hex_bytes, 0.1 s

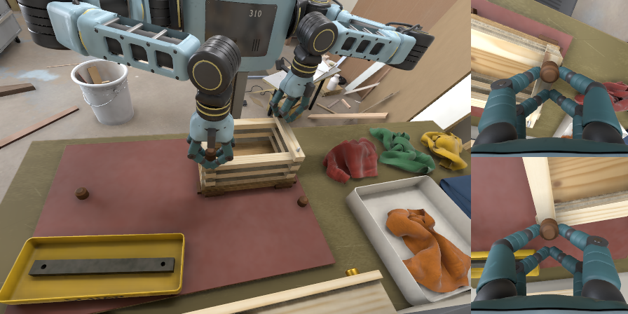R -10 390 323, 0 100 0, 100 0 3, 19, tips 18 -18 131, 19 17 131, -19 6 127, -19 -5 127. L 194 391 507, 0 100 0, 86 0 51, 18, tips 19 17 131, 19 -17 131, -19 -5 128, -19 6 128. Base. Camera 551, 9 76 65, 99 -12 0

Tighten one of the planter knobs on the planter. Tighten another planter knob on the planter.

7F97FD800800800800F67800800800800800800800800800800800800800800800800800800F82800800800800800800800800800800800800800800800
